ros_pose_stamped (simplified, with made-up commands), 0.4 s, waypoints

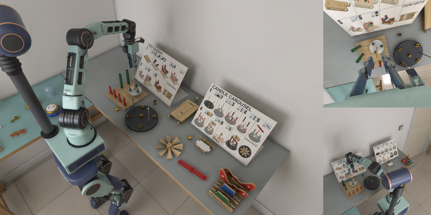R 547 233 254, 0 0 -100, 2 -100 0, 33. Base. Camera -142 -784 1148, 47 50 -73, 73 -68 0
pose: {position: {x: 0.5472, y: 0.2325, z: 0.2544}, orientation: {x: 1.000, y: 0.011, z: 0.000, w: 0.001}}
gripper: {position: 0.0325}
base: {forward: 0.0000, left: 0.0000, turn_left: 0.000}

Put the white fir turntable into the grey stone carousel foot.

pose: {position: {x: 0.5473, y: 0.2344, z: 0.1993}, orientation: {x: 1.000, y: 0.013, z: -0.001, w: 0.000}}
base: {forward: 0.0000, left: -0.0001, turn_left: 0.000}
